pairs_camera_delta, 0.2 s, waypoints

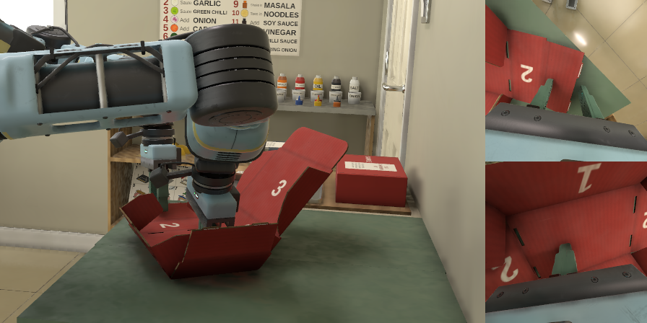R -64 149 1121, -12 91 41, -36 -42 83, 0. L -169 85 1364, 1 100 8, -36 -7 93, 50. Base. Camera 1192, 4 -98 -20

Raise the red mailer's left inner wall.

R: position x=-1 y=+13 z=+2 rotation rx=-0.5 ry=-0.1 rz=+0.3 | L: position x=+5 y=+6 z=-8 rotation rx=-2.7 ry=+0.2 rz=-0.8 | base forward=+0 left=+0 turn_left=+0.0
